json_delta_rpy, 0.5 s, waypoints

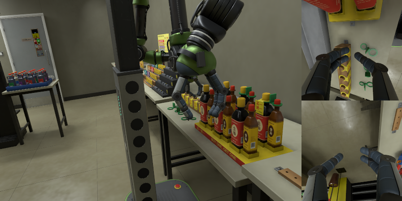R -41 -641 359, -2 -21 -98, 99 -17 1, 42, tips 0 -30 145, 12 29 147, -12 29 146. L 306 94 171, 29 -8 -95, -95 10 -30, 12, tips 0 15 145, 12 -14 146, -12 -14 146. Base. Camera -257 -1060 536, 22 93 -29, 96 -26 -10

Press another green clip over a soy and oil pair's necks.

{"right": {"position": {"x": 0.4, "y": -0.1, "z": -0.2}, "thumb": {"thumb_x": 0.0, "thumb_y": 0.5, "thumb_z": 0.1}, "index": {"index_x": 0.0, "index_y": 0.1, "index_z": -0.1}, "middle": {"middle_x": 0.0, "middle_y": -0.1, "middle_z": -0.1}}, "left": {"position": {"x": -38.0, "y": 133.5, "z": -66.9}, "rotation": {"roll": 8.3, "pitch": 12.1, "yaw": -52.6}, "thumb": {"thumb_x": 0.0, "thumb_y": 0.2, "thumb_z": 0.0}, "index": {"index_x": 0.0, "index_y": 0.4, "index_z": 0.0}, "middle": {"middle_x": 0.0, "middle_y": -0.1, "middle_z": 0.0}}, "base": {"forward": -0.1, "left": -0.2, "turn_left": 0.0}}
